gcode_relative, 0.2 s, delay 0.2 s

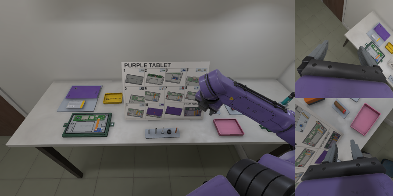R 353 -440 138, 13 -37 -92, -95 -31 -1, 42. L 460 410 353, 62 16 -77, 24 -97 0, 94. Base. Head -26 46. Camera 123 -35 601, 63 -30 -72, -43 -90 0

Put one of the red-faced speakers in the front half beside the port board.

T1 G91 G1 X-6.6 Y-48.0 Z-1.0 A0.0 B-0.1 C-7.4 S41.7
